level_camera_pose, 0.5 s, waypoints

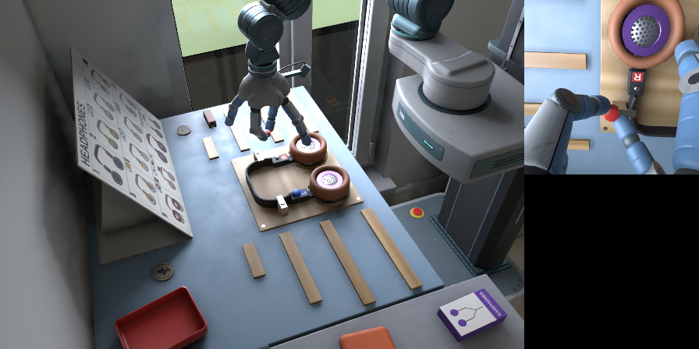R -27 688 849, 0 100 1, -42 1 -91, 13, tips 0 -15 157, 99 0 155, 0 16 157, -97 0 156. Camera 768, -4 70 71, 100 5 0
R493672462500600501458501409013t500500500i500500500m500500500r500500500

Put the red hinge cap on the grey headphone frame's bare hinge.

R499679454500600500469500405000t500507497i499500501m500488494
